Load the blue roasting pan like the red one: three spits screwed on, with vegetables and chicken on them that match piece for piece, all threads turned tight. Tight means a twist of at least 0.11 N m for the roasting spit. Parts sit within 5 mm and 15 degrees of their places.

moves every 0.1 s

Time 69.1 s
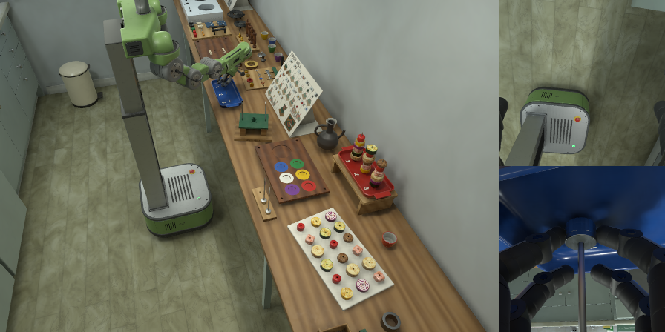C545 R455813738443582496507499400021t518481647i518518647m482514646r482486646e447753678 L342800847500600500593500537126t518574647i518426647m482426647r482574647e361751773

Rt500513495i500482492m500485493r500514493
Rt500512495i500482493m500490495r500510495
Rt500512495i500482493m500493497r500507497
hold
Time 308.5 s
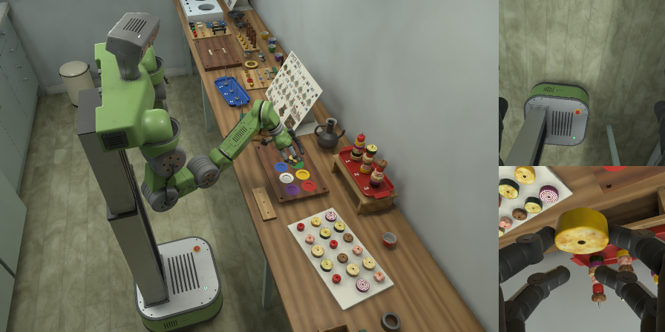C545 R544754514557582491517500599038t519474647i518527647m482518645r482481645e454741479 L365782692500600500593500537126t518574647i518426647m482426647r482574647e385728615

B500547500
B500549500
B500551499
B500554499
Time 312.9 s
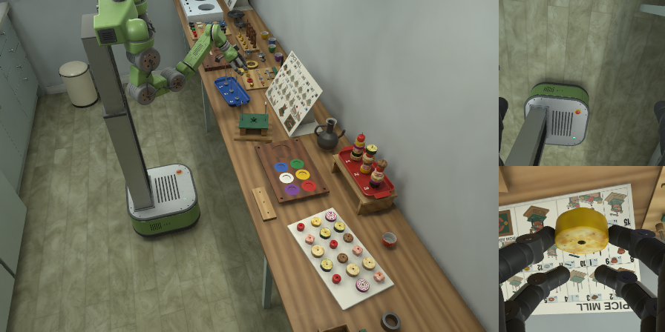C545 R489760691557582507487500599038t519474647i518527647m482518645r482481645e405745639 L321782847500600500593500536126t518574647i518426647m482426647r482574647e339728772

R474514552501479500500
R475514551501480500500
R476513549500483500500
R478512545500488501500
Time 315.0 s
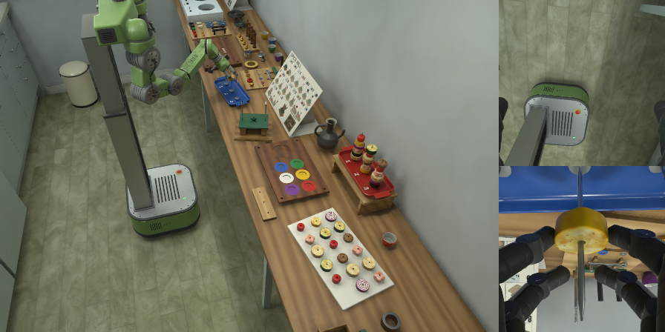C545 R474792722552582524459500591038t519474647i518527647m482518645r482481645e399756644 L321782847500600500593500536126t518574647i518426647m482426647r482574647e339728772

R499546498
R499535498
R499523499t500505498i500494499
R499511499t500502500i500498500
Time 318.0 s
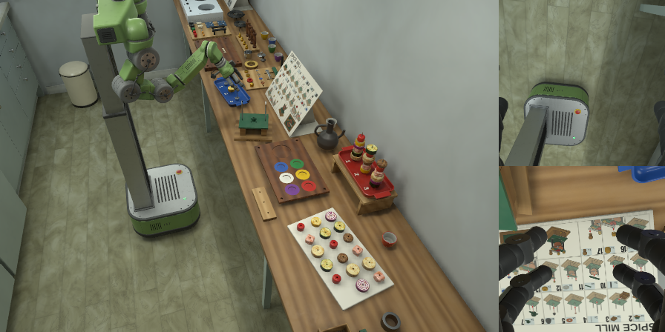C545 R486769668557582508488499599055t518465647i518535647m482535647r482465647e393751625 L320782847500600500593500536126t518574647i518426647m482426647r482574647e339728772

R530465456499513500500
R528467460500513500500
R521475469500510499500
R514483479499507499500
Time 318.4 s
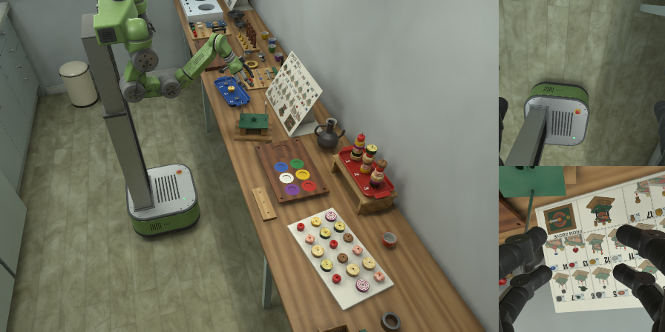C545 R498756651557582498505499600055t518465647i518535647m482535647r482465647e402746627 L321782847500600500593500536126t518574647i518426647m482426647r482574647e339728772

R506491488
hold
hold
hold
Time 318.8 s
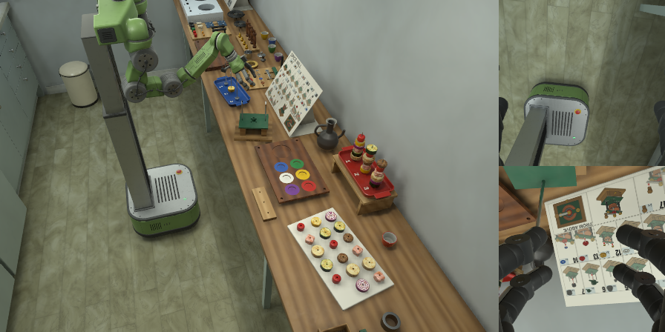C545 R500754649557582495509500600055t518465647i518535647m482535647r482465647e404745627 L321782847500600500593500536126t518574647i518426647m482426647r482574647e339728772

hold
B500496500
B500490500
B500483500
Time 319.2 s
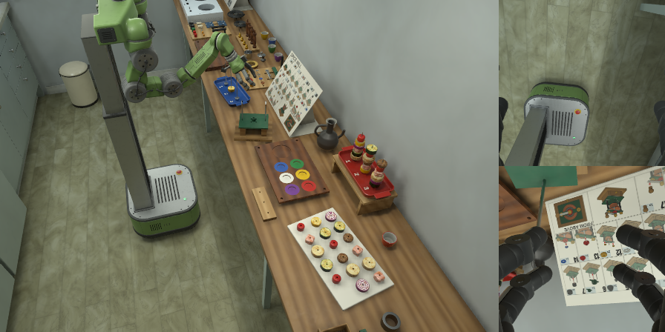C545 R500754648557582495509500600055t518465647i518535647m482535647r482465647e405745625 L321782846500600500593500536126t518574647i518426647m482426647r482574647e340728770

B500476500
B500469500
B501462499
B501456499
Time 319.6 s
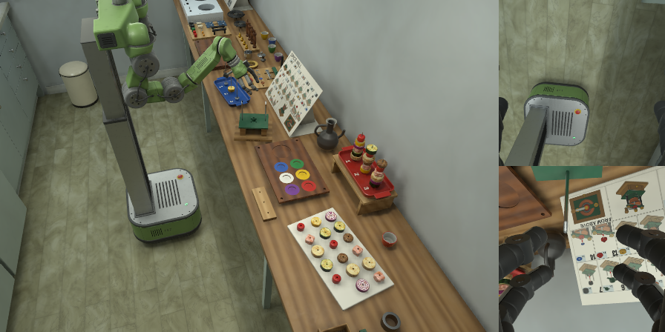C545 R504754634557582495509500600055t518465647i518535647m482535647r482465647e408745613 L325782833500600500593500536126t518574647i518426647m482426647r482574647e344728758

B500451500
B500447500
B501442499
R499499498 B501438499
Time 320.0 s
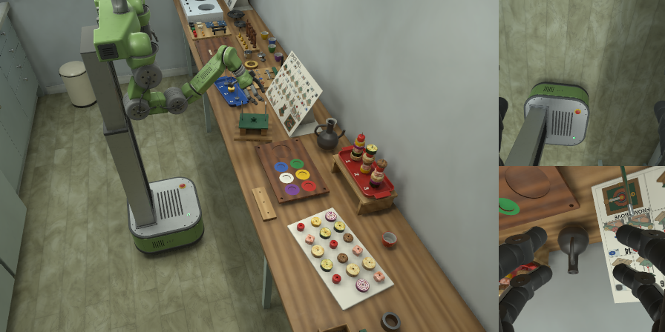C545 R510754612557582495509500600055t518465647i518535647m482535647r482465647e415745590 L332782811500600500593500536126t518574647i518426647m482426647r482574647e350728736

B500435500
B500431500
B501430499
B501429499
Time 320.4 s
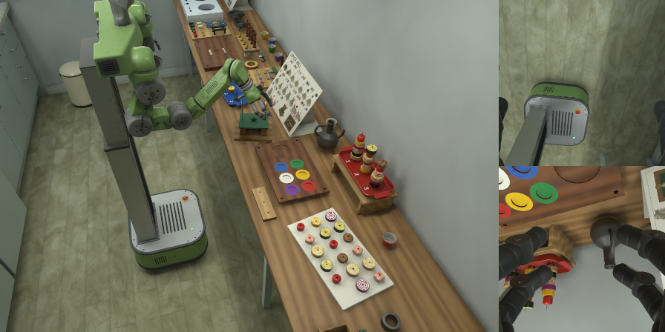C545 R518754583557582495509500600055t518465647i518535647m482535647r482465647e423745562 L340782782500600500593500536126t518574647i518426647m482426647r482574647e359728707

B501428499
B501427499
B500429499
B500430500
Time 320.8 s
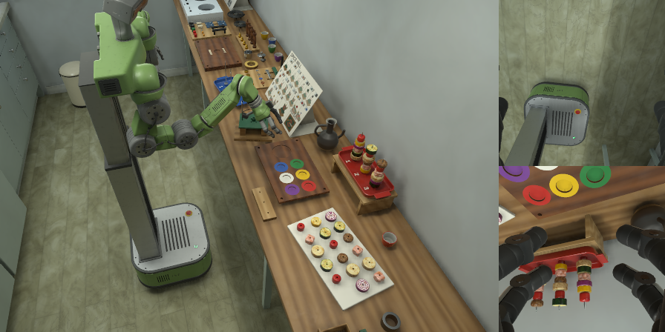C545 R527754553557582495509500600055t518465647i518535647m482535647r482465647e432745532 L350782752500600500593500536126t518574647i518426647m482426647r482574647e368728677

B501432500
B501435499
B500439499
B500443500
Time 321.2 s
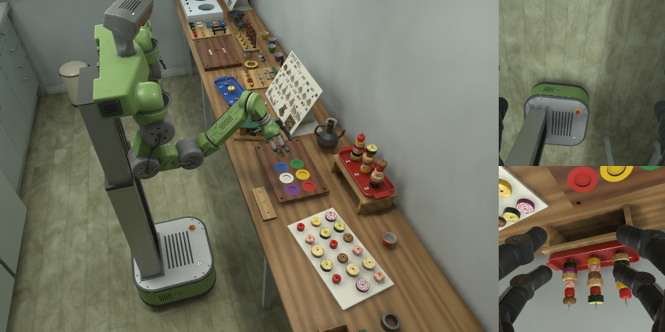C545 R535754525557582495509500600055t518465647i518535647m482535647r482465647e439745504 L358781724500600500593500536126t518574647i518426647m482426647r482574647e376728650

B501447500
B501453499
B500458499
B500464500
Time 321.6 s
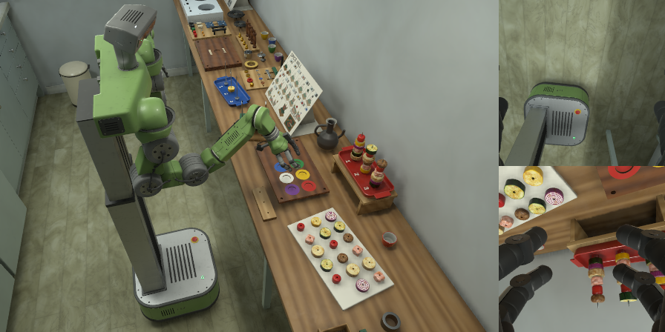C545 R541754504557582495510500600055t518465647i518535647m482535647r482465647e445745484 L364781704500600500593500536126t518574647i518426647m482426647r482574647e382728630

B500471500
B500478500
B500484500
B500491500
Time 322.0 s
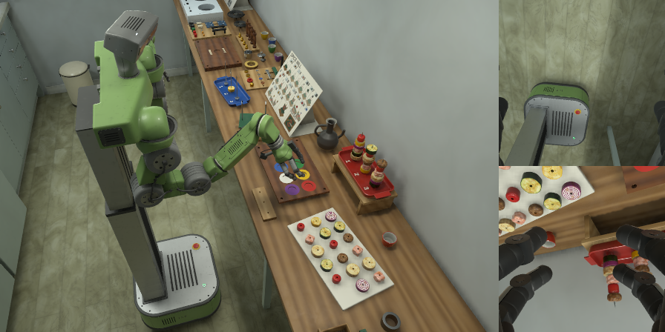C545 R544754494557582495509500600055t518465647i518535647m482535647r482465647e448745474 L366781694500600500593500536126t518574647i518426647m482426647r482574647e384728620

hold
hold
hold
hold
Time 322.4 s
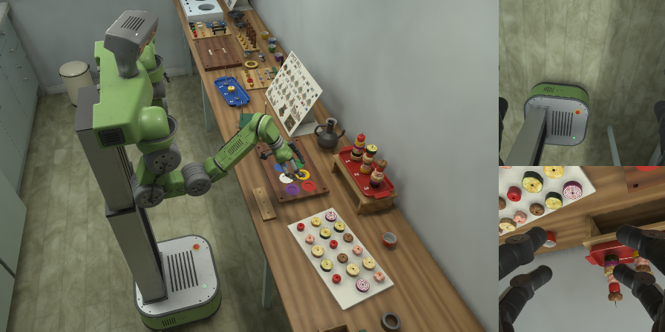C545 R544754494557582495510500600055t518465647i518535647m482535647r482465647e448745473 L367782694500600500593500536126t518574647i518426647m482426647r482574647e385728619

hold
hold
hold
hold
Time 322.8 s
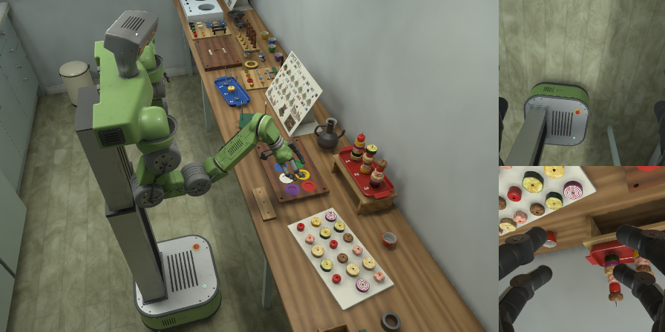C545 R544754493557582495510500600055t518465647i518535647m482535647r482465647e448745473 L367781693500600500593500536126t518574647i518426647m482426647r482574647e385728619

hold
R504507489500504500500
R509516476500508500500
R515525462500512500500
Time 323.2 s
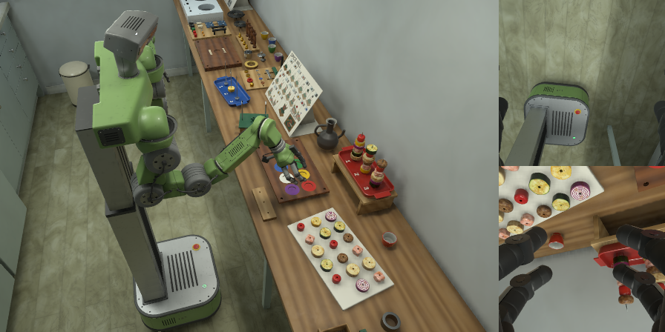C545 R546757489557582491515500599055t518465647i518535647m482535647r482465647e448746472 L366782694500600500593500536126t518574647i518426647m482426647r482574647e385728619

R519532453500515500500
R521536448500517500500
R521536447500517499500
R520536448500517499500
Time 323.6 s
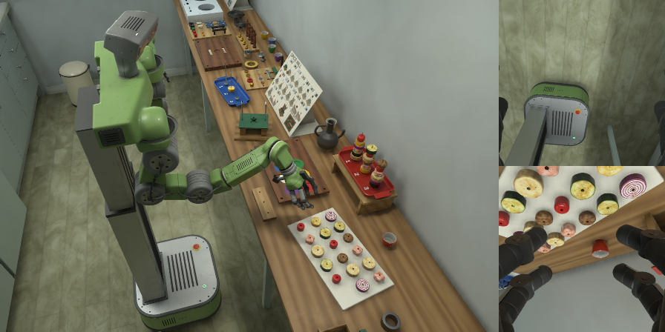C545 R554772467553582478538500592055t518465647i518535647m482535647r482465647e451751468 L367782693500600500593500536126t518574647i518426647m482426647r482574647e385728619

R520536448500518499500
R521536448500518500500
R521536447500518500500
R521535448499517499500
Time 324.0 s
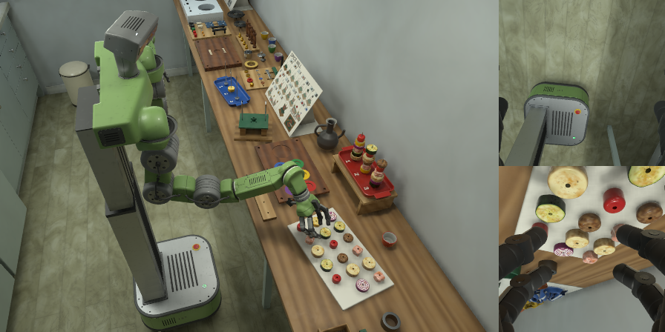C545 R562786448546583467558500581055t518465647i518535647m482535647r482465647e460753465 L367782694500600500593500536126t518574647i518426647m482426647r482574647e385728619

R519533451499516499500
R514526461500513499500
R510518474500509499500
R504509486
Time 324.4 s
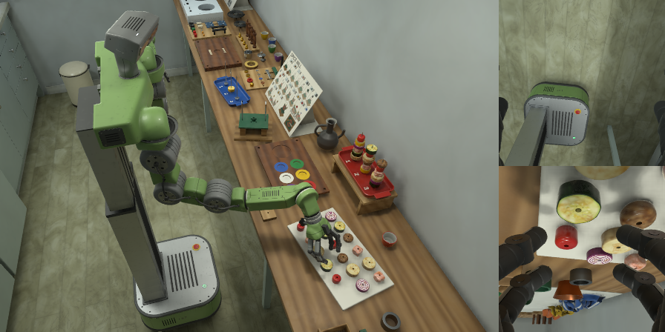C545 R569799428538582457575500566055t518465647i518535647m482535647r482465647e469753460 L367782693500600500593500536126t518574647i518426647m482426647r482574647e385728619

Re504512499
R499499499
hold
R501502499
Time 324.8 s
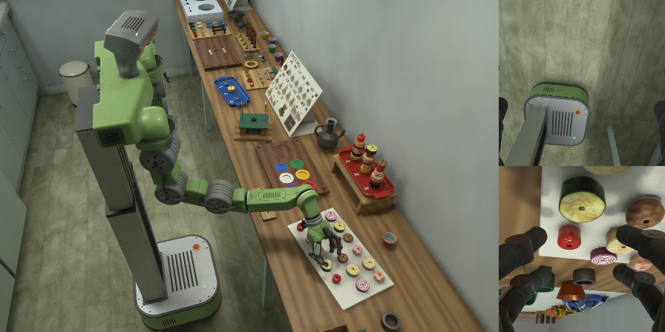C545 R569800427538582457576500565055t518465647i518535647m482535647r482465647e469754460 L366782694500600500593500536126t518574647i518426647m482426647r482574647e385728619

R504512495
R506522492t500504500i500497500m500497500r500503500
R504527494t500509500i500491500m500492500r500508500
R501525497t500506500i500495500m500495500r500505500
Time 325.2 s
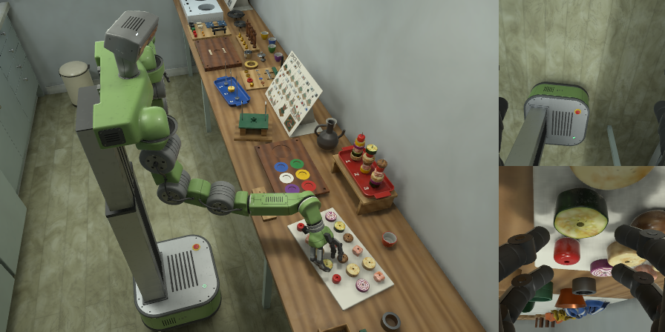C545 R571807425537582457576500565051t518467647i518534647m482534647r482466647e471756459 L367782693500600500593500536126t518574647i518426647m482426647r482574647e385728619

R499515498t500505499i500492499m500493499r500508499
Rt500505498i500492498m500493498r500507498
Rt500506498i500491498m500493498r500507498
R499500499m500495499
